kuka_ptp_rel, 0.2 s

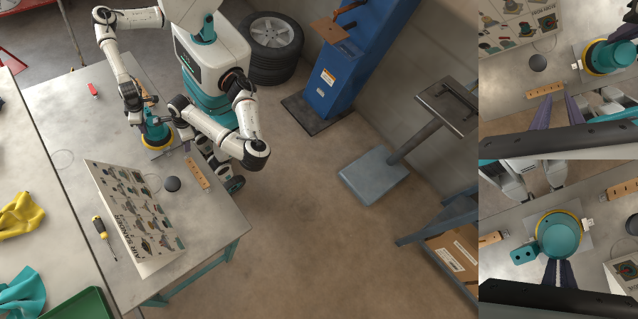R joints 104 8 -108 96 -77 73 112, 400 15 86, 0 -1 -100, 47 88 -1, 8. L joints 116 63 -102 138 -74 89 64, 299 228 167, 0 0 -100, -15 -99 0, 31. Torso joints 395. Base. Camera 526 801 1203, -32 -34 -88, -82 56 8

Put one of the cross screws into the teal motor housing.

R: PTP_REL {A1 -0.33, A2 -0.02, A3 -0.29, A4 0.06, A5 -0.38, A6 -0.34, A7 0.12}
R: GRIP(0.1)
L: PTP_REL {A1 0.02, A2 -0.03, A3 0.02, A4 0.04, A5 0.02, A6 0.00, A7 0.07}
